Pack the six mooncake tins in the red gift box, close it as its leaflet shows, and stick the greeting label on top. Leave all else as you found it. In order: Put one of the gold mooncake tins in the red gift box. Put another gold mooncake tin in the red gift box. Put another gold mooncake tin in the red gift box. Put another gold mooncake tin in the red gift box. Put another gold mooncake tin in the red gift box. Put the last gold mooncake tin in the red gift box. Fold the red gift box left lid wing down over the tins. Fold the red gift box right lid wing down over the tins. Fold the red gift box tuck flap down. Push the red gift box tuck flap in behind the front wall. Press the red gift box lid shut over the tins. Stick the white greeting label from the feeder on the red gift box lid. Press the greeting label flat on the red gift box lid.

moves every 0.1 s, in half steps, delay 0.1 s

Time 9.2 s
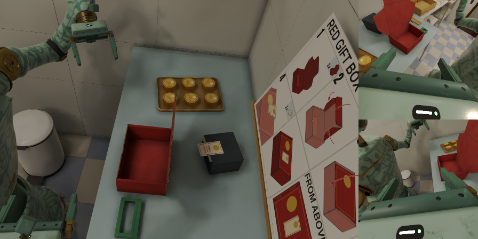C551 R444656323493536593600501507110e418702260 L451670448532548418407497462110e396706503

hold
B501505498
B503518492
B506533486
R500498507 L500502507 B508544481
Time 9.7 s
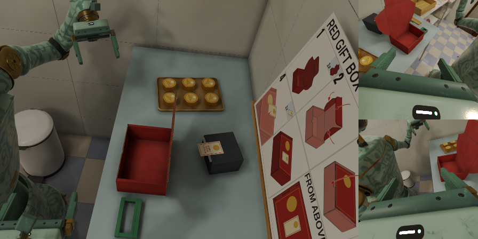C551 R444656325495536593600501505110e418702263 L453670450531548418407498464110e398706506

B509548479
B508543481
B505531486
B502516493
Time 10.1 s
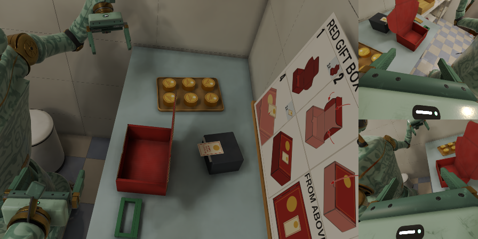C551 R446656339500536593600502500110e415702277 L461671464526548416405497469110e409706521

hold
hold
hold
hold
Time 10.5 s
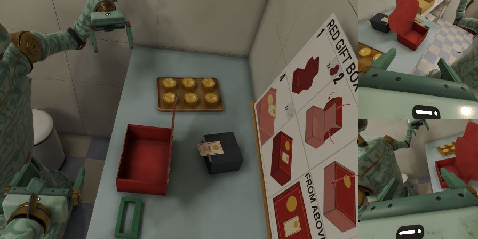C551 R445656340501536593600501499110e415702280 L462670465526548416405497470110e412706524

hold
hold
R505508496494506502460 L517508500504492502460
R511518495488512504460 L540520500509482506460
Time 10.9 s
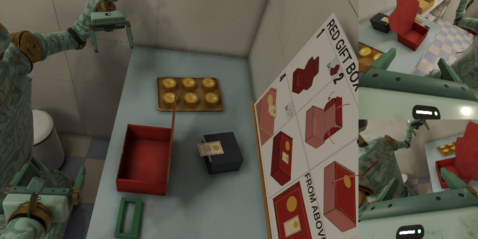C551 R446656340501536593600502499110e415702280 L462671465526548416405497469110e412706524

R520532490478520507460 L565534504514468512460
R527544486470526510487 L585546507519456516481
R531552482463534510500 L597558514524446519500e517464510
R535556480458536511500 L597566518524442519500e525468504
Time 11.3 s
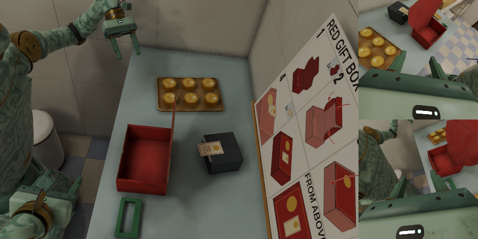C551 R450664338512553584598506482061e411698276 L477679466540560431416494446061e412701526

R535558477457538512500 L593572521523440518500e528476497
R535558477458538514500 L589576527523440518500e537480490
R529552479461536511500 L584576530521440519500e544488483
R525546479467530509500 L579580534519438519500
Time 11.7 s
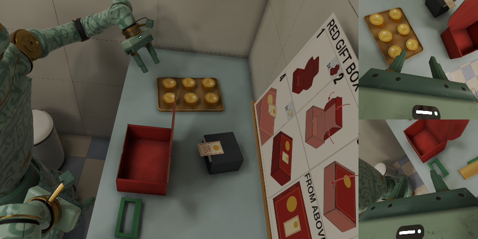C551 R458677333526576559589505455061e407690271 L496694470552576462446495416061e419696525

R518532484475522506500 L572578537516440518500e543490478
R512520489484516505500 L558572539512448516500e534482485
R505508494491508501500 L541560539507460512500e520482493
R499502498 L522544533504472509500e507486500
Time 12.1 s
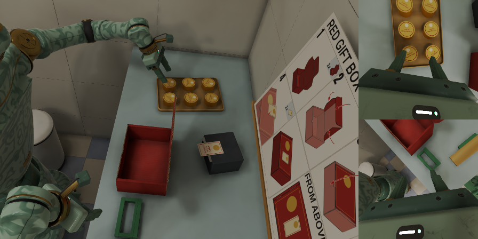C551 R462683330529586541581501441061e408685270 L510711478550586491483500401061e428693521

L508522521501484504500
R498500501500500500500 L501506509
hold
hold
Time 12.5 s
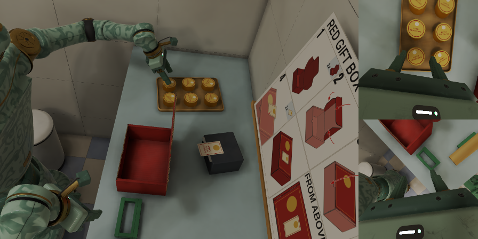C551 R462683330530586541581500441061e408685270 L512715482548587496493500400061e429692521

hold
hold
R498498501
hold
R498498501
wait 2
L500514503500500500515
L501530504
L502540506
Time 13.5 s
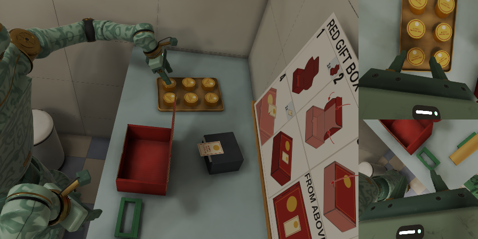C551 R462683330530586541581500441061e408685270 L513716482548587496493500400066e428692521

L502542503
L501538502
L498530501
L498518501
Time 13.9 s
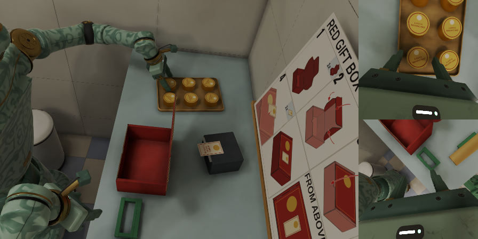C551 R462683330530586541581500441061e408685270 L513725482548587496493500400076e427696521

hold
hold
hold
L497498500500500500474
hold
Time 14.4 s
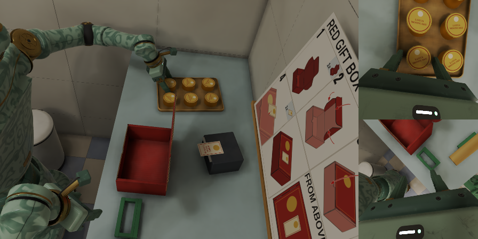C551 R462683330530586541581500441061e408685270 L513727483548587496493500400076e426697521

hold
L500498500
L500484500
L500458500
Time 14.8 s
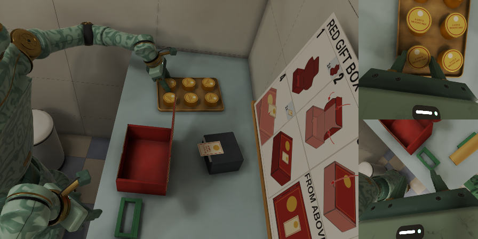C551 R462683330530586541581500441061e408685270 L513727483548587496493500400056e426696521

L496436481502506499490
L489426444502514499500
L483430409502522499500e540468483
L477442388502530499500
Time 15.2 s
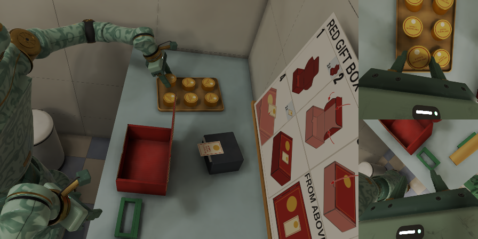C551 R462683330530586541581500441061e408685270 L512716477549587495488500401055e430692520

L472454374500536497500
R498498501 L467460370500538497500
L464464370502540499500e550478456
L463468371502544499500e549476452
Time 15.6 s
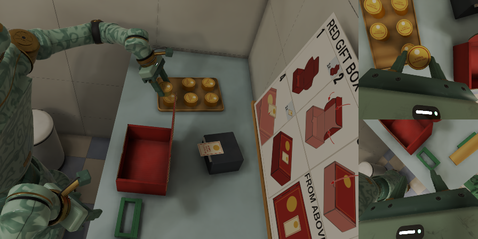C551 R462683330530586541581500441061e408685270 L507706453548587485465502406055e440688513

L461470370500548500500
L463474368498550501500
L466478366498552501500
L467484363498556501500
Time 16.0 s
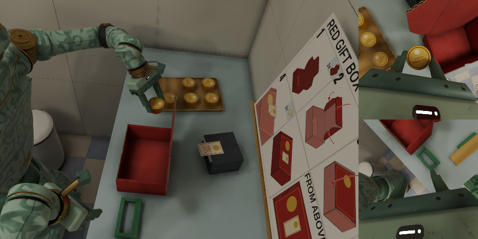C551 R462683330530586541581500441061e408685270 L499700426540587471437503423055e451684501

L470490364498558501500
L472502364498560501500e537506401
L475516367498558504500
L475530372498554504500
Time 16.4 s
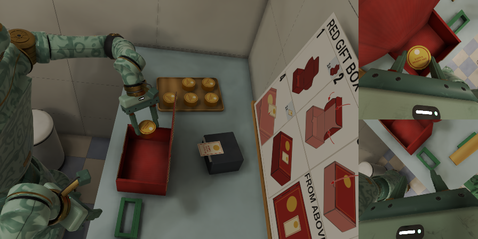C551 R462683330530586541581500441061e408685270 L493698397524588458411502455055e460682482

L480534391498546501500
L483532419497532500500
L489524451497520500500
L495510479
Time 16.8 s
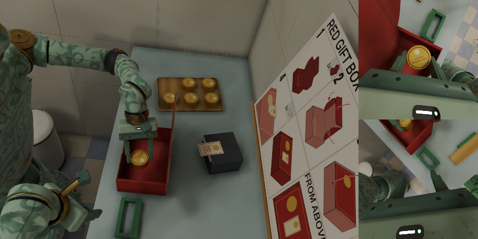C551 R462683330530586541581500441061e408685270 L488705375507588453401500487055e463684464

L499502496
hold
hold
hold
L499518506
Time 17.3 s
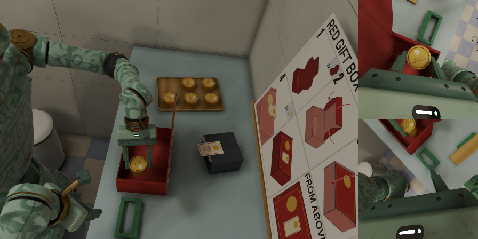C551 R462683330530586541581500441061e408685270 L488706372505587452400500490055e463685462

L499536508
L498548507
L495550504e491538504
L494552499
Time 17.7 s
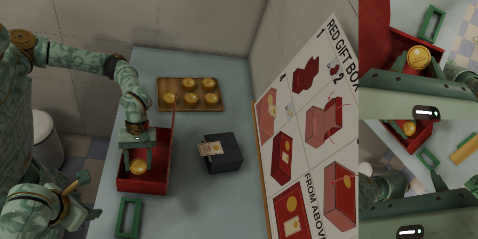C551 R462683330530586541581500441061e408685270 L488713373505587452400500490055e462689464

L494552499
L497542500
L498532501
L500522500
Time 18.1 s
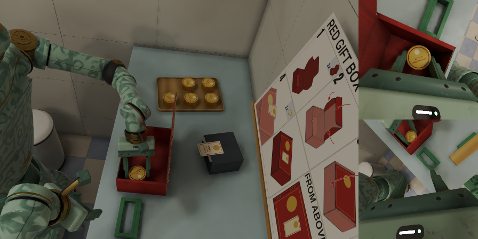C551 R462683330530586541581500441061e408685270 L487723373505587452400500490055e460696464

L498518501
L498510501
hold
hold
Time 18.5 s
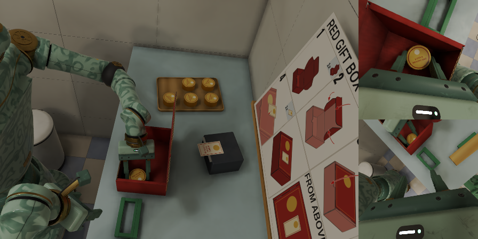C551 R462683330530586541581500441061e408685270 L487727373505587452400500490055e459698465

hold
L499498498500500500510
L499498498500500500506
hold
hold
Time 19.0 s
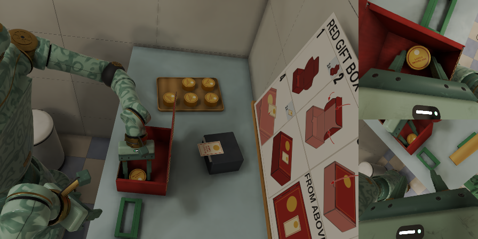C551 R462683330530586541581500441061e408685270 L487727373505587452400500490061e459698464

L498486501
L498462501
L498428501
L498400501
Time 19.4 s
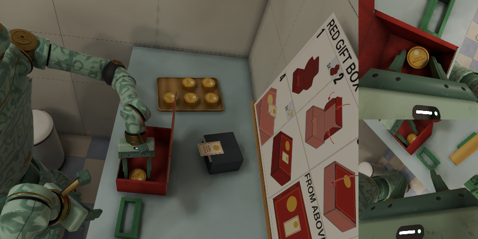C551 R462683330530586541581500441061e408685270 L487722373505587452400500490061e460696464

L503396520503492500500
L508418558509476499500e508448534
L515450598512462496500e497466564
L521476626515454494500e488476588
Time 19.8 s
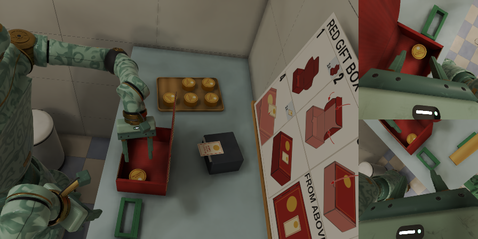C551 R462683330530586541581500441061e408685270 L488704381511589456402502479061e463684467

L527492642515448494500
L534500644515446494500
L542502642512446493500
L552506638510448493500
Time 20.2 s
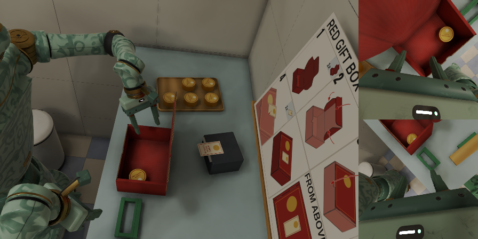C551 R462683330530586541581500441061e408685270 L495702409529592472417510445061e459679486

L564510632508446494500
L578516624507446492500e474486549
L593520610504448492500e482484530
L604524598500452493500e494492512
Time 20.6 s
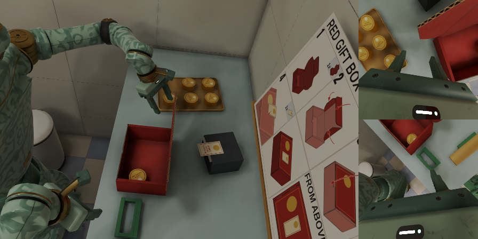C551 R462683330530586541581500441061e408685270 L509704436541591490444516419061e452677500

L613528586495454494500e505496494
L618532573492458493500e515502477
L622530565488462494500
L622528562484466495500
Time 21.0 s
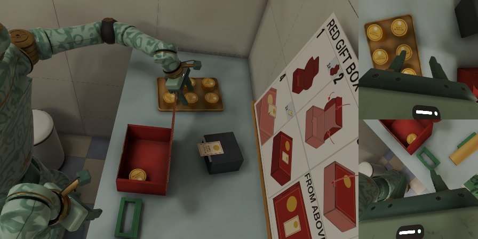C551 R462683330530586541581500441061e408685270 L533710452545589500473514405061e453676499

L607526558481470494500
L580518548484478495500
L549510533488486497500
L521504515495494496500
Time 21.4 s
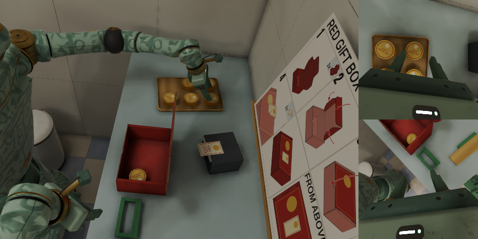C551 R462683330530586541581500441061e408685270 L553714463547588497491501400061e459677488

hold
L501502502
hold
hold
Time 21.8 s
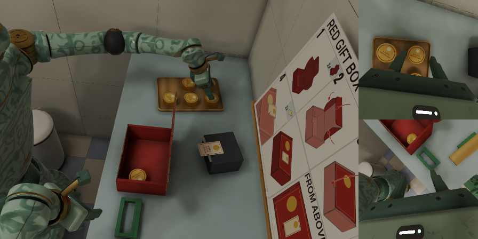C551 R462683330530586541581500441061e408685270 L555715464548587497493500400061e459677486

L503514500500500500515
L508530504
L508540504
L506542505
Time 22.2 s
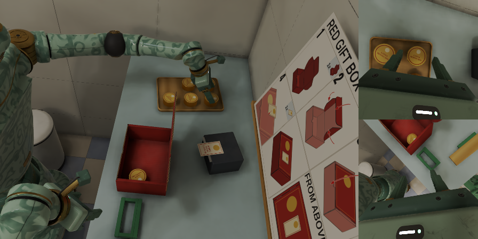C551 R462683330530586541581500441061e408685270 L556719464548588497493500400076e460679484

L502538503
L500532500
L497518500
hold
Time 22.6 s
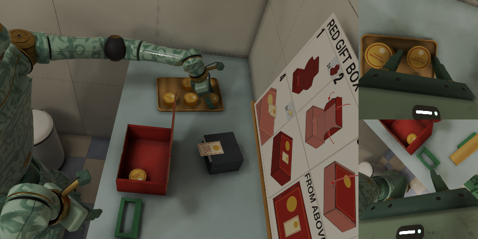C551 R462683330530586541581500441061e408685270 L557726465548587496493500400076e460682483

L498504501
hold
L498504501501500502473
hold
hold
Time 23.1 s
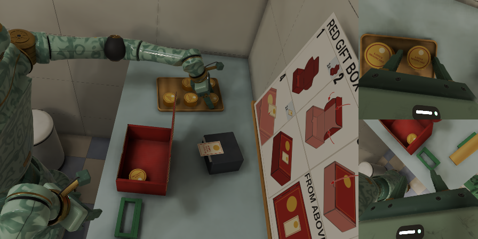C551 R462683330530586541581500441061e408685270 L557726465549587496493499400064e460683483

hold
L500500500
L498476501501500502491
L494448499
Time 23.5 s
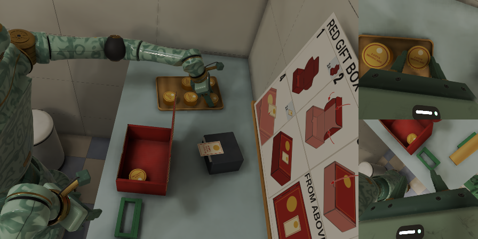C551 R462683330530586541581500441061e408685270 L557726465548588496493500400056e460683483

L469422485502504499500
L436416470502506499500
L407428461500506500500
L391442456500508503500
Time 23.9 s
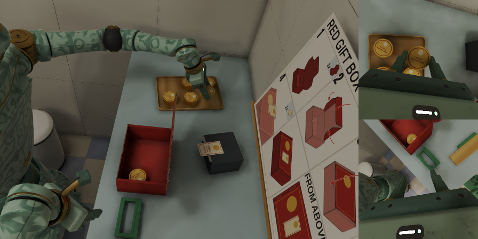C551 R462683330530586541581500441061e408685270 L548711461549587496491501400055e457678491

L381452453
L380456451501504504500
L381462446502502506500
L384468436
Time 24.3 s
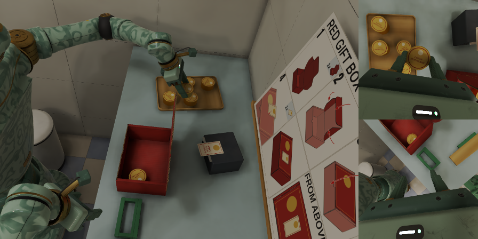C551 R462683330530586541581500441061e408685270 L524701451548588495487502401055e450674503

L392474423501500504500
L403478408501498504500
L424484392501496504500e537460438
L443488378501496504500e543450419
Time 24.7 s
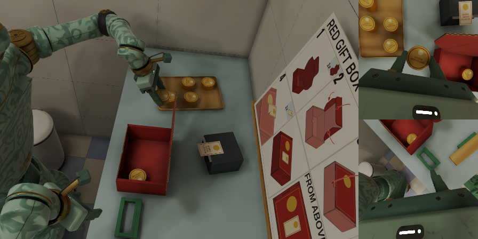C551 R462683330530586541581500441061e408685270 L503696434546589496488502401055e451669502

L464496370500496503500e544452398
L483502369500496500500e539460387
L499510367499496498500e531472380
L511516366498498497500e522484377
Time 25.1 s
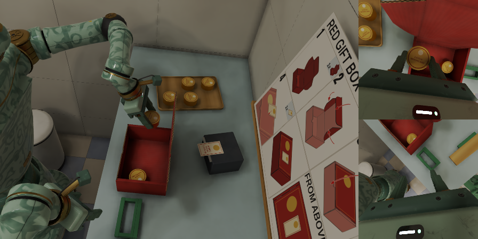C551 R462683330530586541581500441061e408685270 L497697407545589499492503400055e460660482

L519526370495498496500e513494382
L524532381494500495500e506508389
L522532405495502494500e501516413
L515526432496502495500e497508438
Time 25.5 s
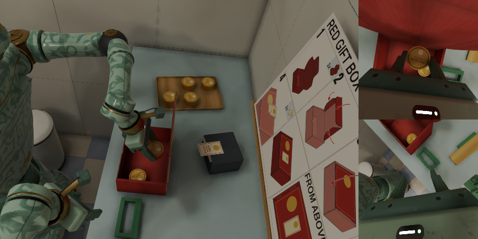C551 R462683330530586541581500441061e408685270 L501703382547588498493501400055e463658456

L508514464e496500468
L503504488
hold
hold
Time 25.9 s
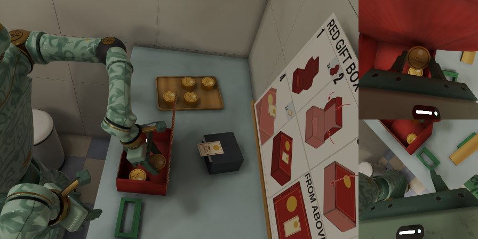C551 R462683330530586541581500441061e408685270 L503706375548588497493500400055e463658448

L498516501
L497536500
L500548500
L502550499
